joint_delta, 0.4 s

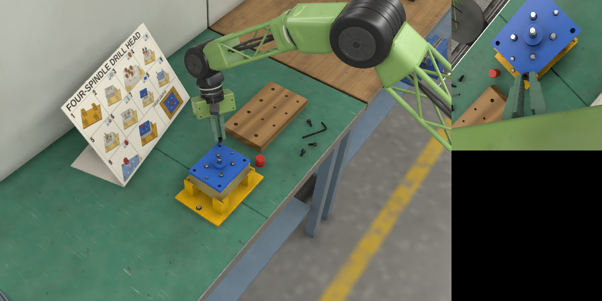R joints 12 54 73 15 73 -149, 954 -134 126, -26 31 -91, 77 64 0, 11. Torso joints 657. Base. Camera 633 786 1202, 21 -62 -75, -95 -32 0

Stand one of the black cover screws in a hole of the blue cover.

R499501503497494501489 B500500500
